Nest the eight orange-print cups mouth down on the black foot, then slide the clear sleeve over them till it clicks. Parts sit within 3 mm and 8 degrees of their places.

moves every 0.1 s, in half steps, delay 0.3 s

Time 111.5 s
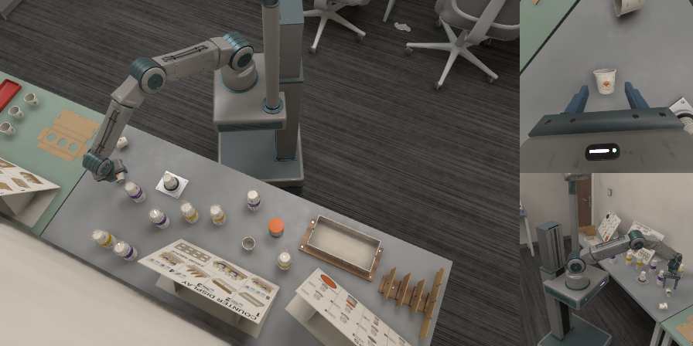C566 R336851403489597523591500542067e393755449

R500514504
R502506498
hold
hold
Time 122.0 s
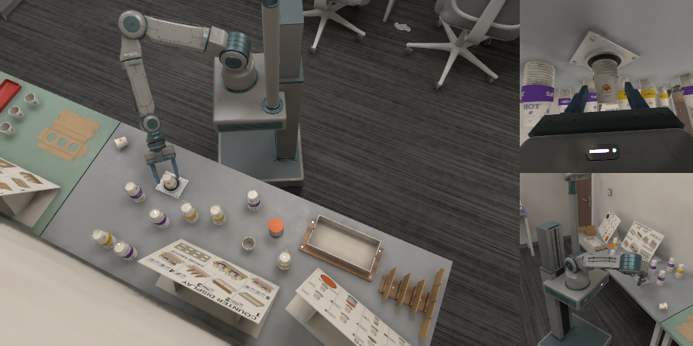C566 R392847394520564426596500526067e373756507

R483452542500504500500
R476452549502508500500
R459470551504520500500
R443492553504534500500
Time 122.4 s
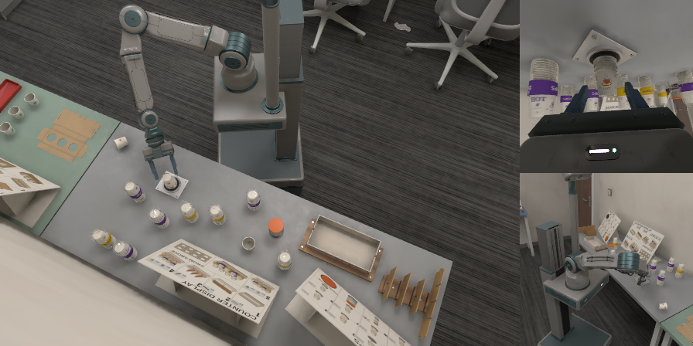C566 R390843398520564426597500526067e374753510

R422508557502550500500
R409514565502560500500
R404512577504564499500
R405510583504564499500
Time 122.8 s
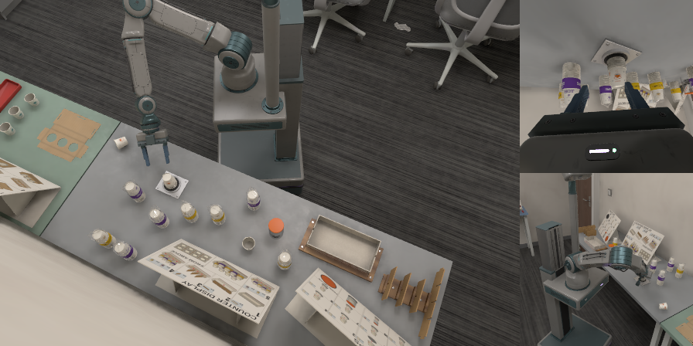C566 R381838409506566425600500508067e380744520

R407510585504566500500e523470509
R413516588502566500500e516480504
R421520585502562500500e506490499
R432524578502556500500
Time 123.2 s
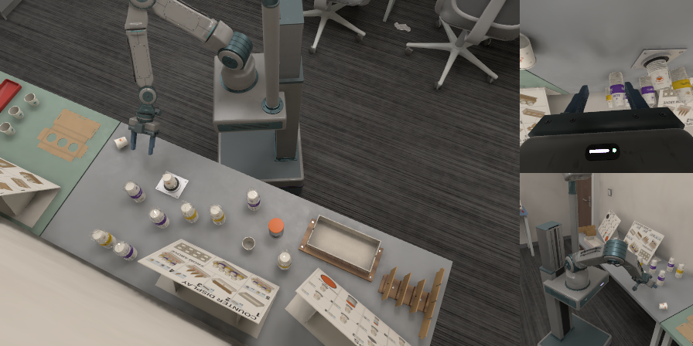C566 R361840426473567431593499462067e385736524

R445526566502546500500
R459522553500536502500
R471516537500526502500
R483512524500518500500
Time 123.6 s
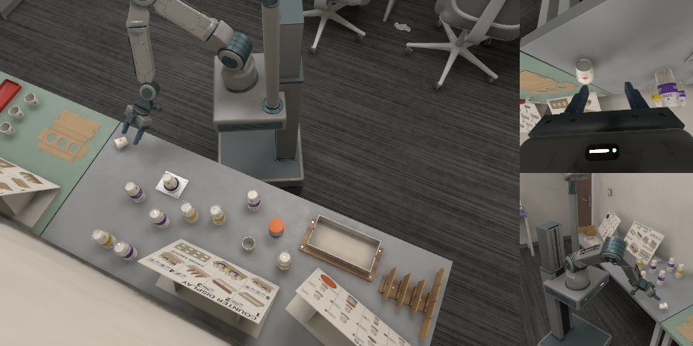C566 R344845445445568451566500425067e386735525

R491504509
R498500504
hold
hold
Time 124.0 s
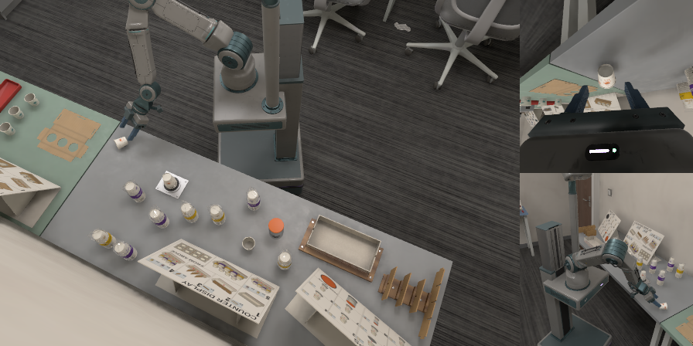C566 R340847450438567459555500417067e385736525

R493514493
R486526486
R480534483
R480534483
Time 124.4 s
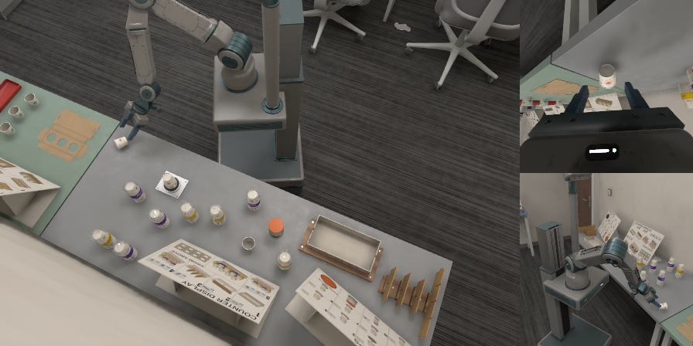C566 R339848450438567459555500417067e385737525

R480534483
R478530483500500502490
R481522488e484532498
R489516493500500500482e490522501
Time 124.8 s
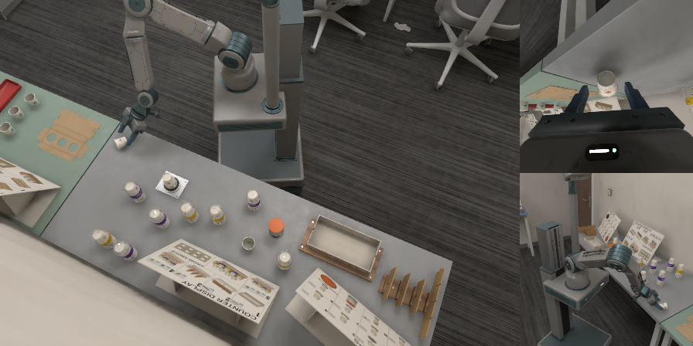C566 R335854447438567459555500417067e381743522

hold
hold
hold
hold
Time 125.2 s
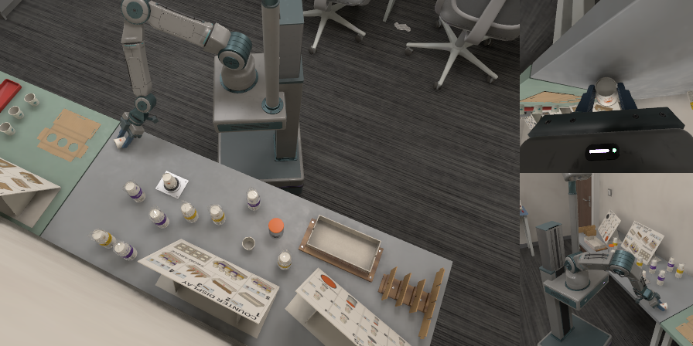C566 R332859445438567459555500417041e377749521

hold
R502482500
R502462500498500498500
R507448495493502495500
R513450490485506488500
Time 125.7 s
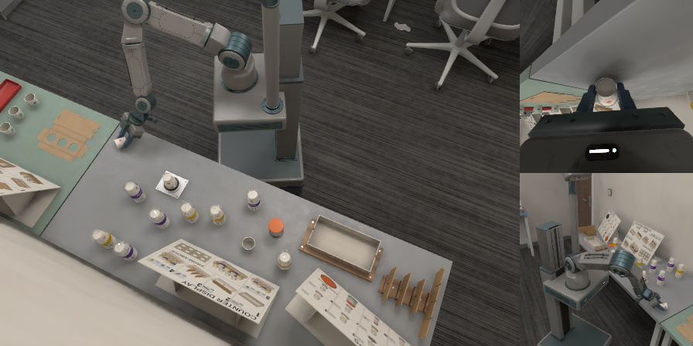C566 R332859445438567459555500417039e377749521

R524462483476512479500
R533476474467518470500
R538484468460520463500
R540484467459522461500e495538558
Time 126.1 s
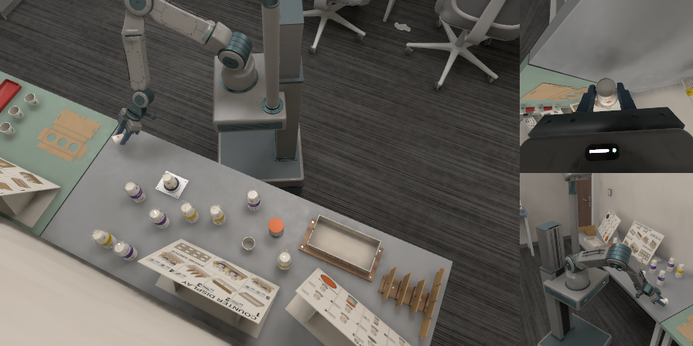C566 R335848443442568455551487415039e382741524

R544482467459522457500
R546482467461522455500
R544482467463522453500
R546484469468522452500
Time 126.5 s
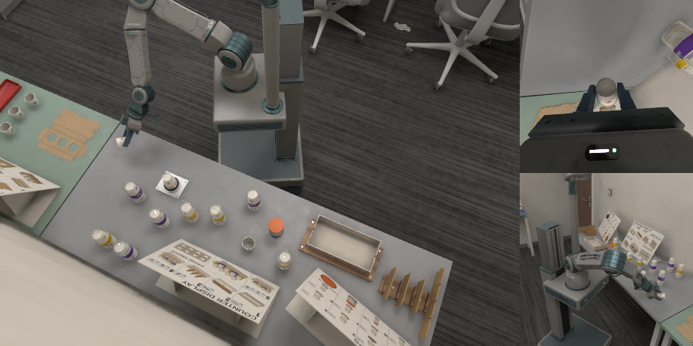C566 R343845437451568445532455416039e382745531

R548484472470520448500
R548482472474520446500
R548482472477520445500
R550482472479520445500
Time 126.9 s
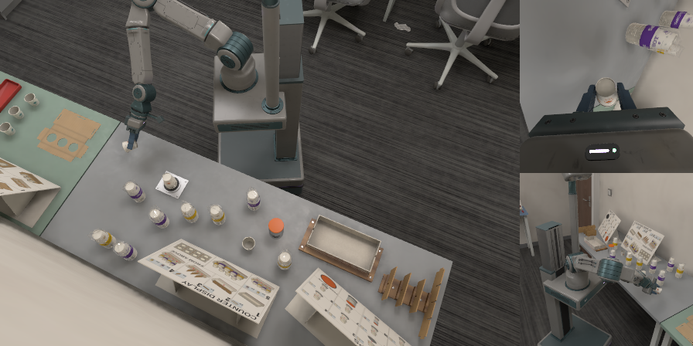C566 R352842430465567435498430429039e381751539

R549484476483522443500
R549484478487522442500
R549482476491520440500
R551484478493518441500
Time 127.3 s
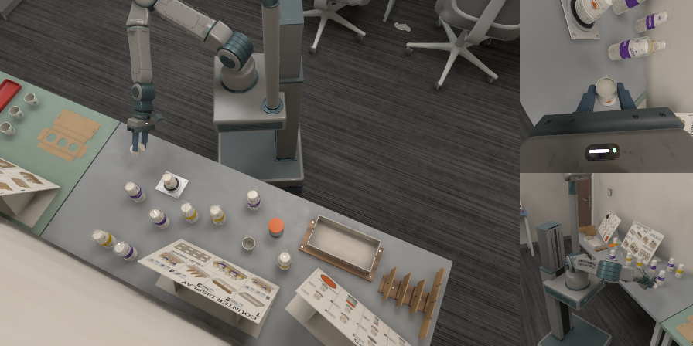C566 R363838424481566427459428445039e382752540

R551484478497520441500
R551486480499520441500
R547482482503518444500
R542484485504516448500
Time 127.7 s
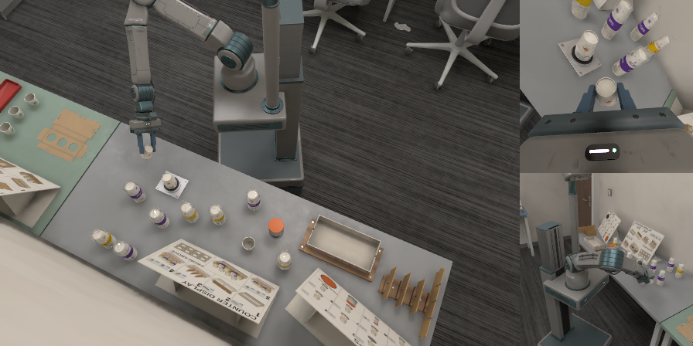C566 R374834419500566425421454460039e385738528

R536486488505514456500
R529492492504512466500
R521492495503508476500
R515496496502504484500
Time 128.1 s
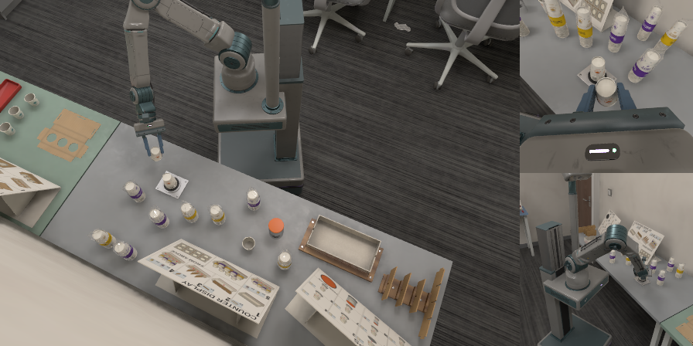C566 R383831415514564425406484469039e392726513

hold
hold
R500500500
hold
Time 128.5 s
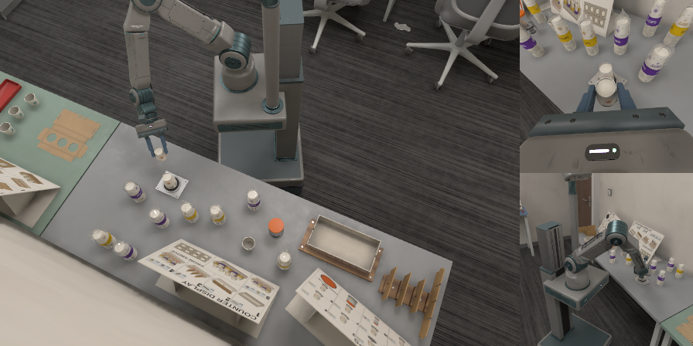C566 R386830414520563425403500474039e394723508

R502500496
R506500483
R511498463502500500500
R515498441
R519498430
R518502434
